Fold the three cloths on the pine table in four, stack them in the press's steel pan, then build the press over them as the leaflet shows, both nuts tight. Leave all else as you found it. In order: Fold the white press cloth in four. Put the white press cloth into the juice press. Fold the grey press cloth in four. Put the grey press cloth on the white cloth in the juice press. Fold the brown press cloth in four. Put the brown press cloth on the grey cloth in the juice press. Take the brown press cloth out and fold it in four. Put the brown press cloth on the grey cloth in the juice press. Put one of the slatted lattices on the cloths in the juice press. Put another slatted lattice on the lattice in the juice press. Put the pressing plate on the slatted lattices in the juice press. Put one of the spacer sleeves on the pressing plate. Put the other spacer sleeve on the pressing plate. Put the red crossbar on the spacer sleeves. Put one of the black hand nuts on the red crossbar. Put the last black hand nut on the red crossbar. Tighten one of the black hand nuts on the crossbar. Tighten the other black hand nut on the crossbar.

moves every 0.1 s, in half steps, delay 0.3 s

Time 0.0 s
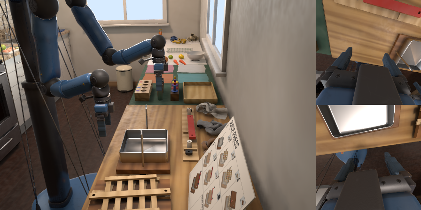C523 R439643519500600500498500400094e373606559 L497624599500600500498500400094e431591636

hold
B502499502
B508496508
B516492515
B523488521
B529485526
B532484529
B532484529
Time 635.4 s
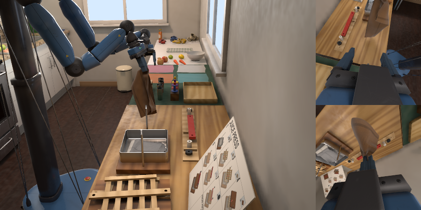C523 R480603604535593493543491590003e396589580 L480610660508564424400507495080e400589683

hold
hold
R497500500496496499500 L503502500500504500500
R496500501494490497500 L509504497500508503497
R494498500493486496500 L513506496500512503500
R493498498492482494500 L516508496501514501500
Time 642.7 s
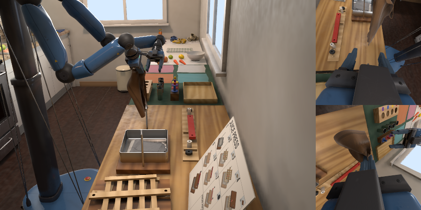C523 R475605606522579558509440579003e389592567 L488618654483562423402501522065e420577684

hold
hold
hold
hold
hold
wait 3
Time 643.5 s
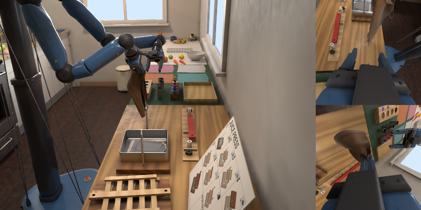C523 R475605606522579558509440579003e389592567 L488618654483562423402501522065e420577684

L490496490
L481494480499498501500
L469492471499496501500
L464488465497496500497
L460488461497496500500
L458488460497494500495
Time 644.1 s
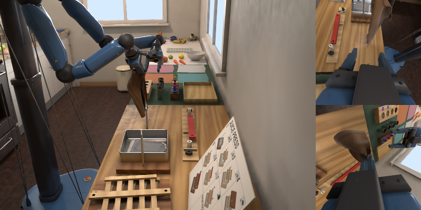C523 R475605607522579558509440579003e389592567 L485617650484561423402500521065e415581682

L457488458496494501500
L457488458496494501500
L457488458497494500500
L458488460497496500497
L461488463496496501500
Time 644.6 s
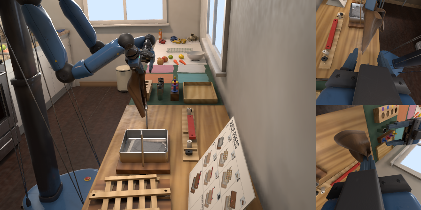C523 R475605606522579558509440579003e389592567 L474614640488560421401501516060e404587678

L467490468497496503500
L474492475499496501500
L481494483
L492496491
hold
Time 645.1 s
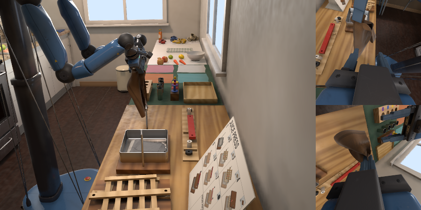C523 R475605606522579558509440579003e389592567 L463611629491558419401500511057e390593674

L500500500
hold
hold
hold
hold
hold
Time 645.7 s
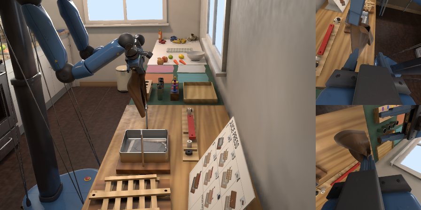C523 R475605606522579558509440579003e389592567 L462610628491558419401500510057e389593674

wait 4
L499500499494502500497
L499502496490504501500
L500506492486508503500
L499506487483510503491
L497508483482510504500
L498508480482510504496
L496510476486508503500
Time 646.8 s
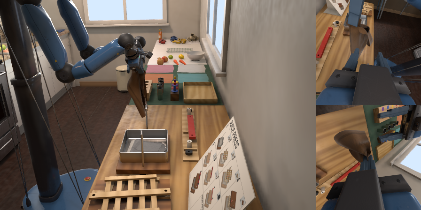C523 R475605606522579558509440579003e389592567 L462611627488552415401500514054e390593674

L495510474490506501500
L493510473
L493510473497500500496
L493508476
L493506481
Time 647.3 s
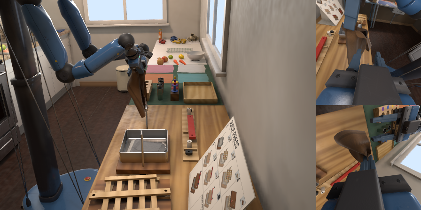C523 R475605606522579558509440579003e389592567 L461614621479538410403500522042e394592674

hold
hold
hold
L500500500500500500462
hold
